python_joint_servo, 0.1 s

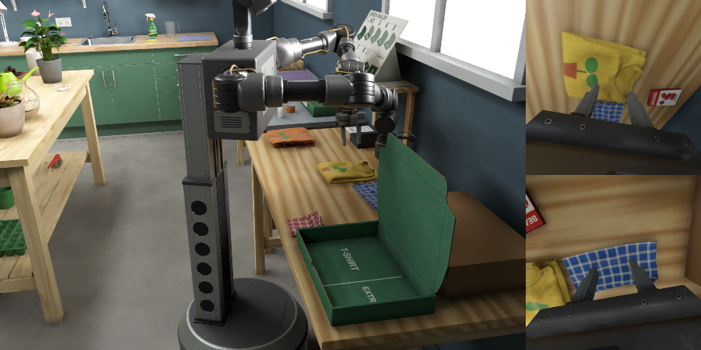R joints 91 -8 -114 69 -64 3 -37, 568 38 912, 13 5 -99, 44 -90 1, 55. L joints 101 45 -119 129 -61 -12 99, 422 264 951, 10 -11 -99, 94 34 6, 50. Torso joints 797. Base. Camera 459 -1657 1658, -19 89 -41, 98 20 -2
right.servo_j([1.588, -0.146, -1.987, 1.198, -1.109, 0.045, -0.643])
right.gripper.move(0.055)
left.servo_j([1.759, 0.787, -2.073, 2.255, -1.073, -0.202, 1.736])
left.gripper.move(0.050)
torso.move(0.797)
base.move(0.000, 0.000, 0.000)

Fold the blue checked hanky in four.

right.servo_j([1.583, -0.161, -1.995, 1.169, -1.113, 0.061, -0.654])
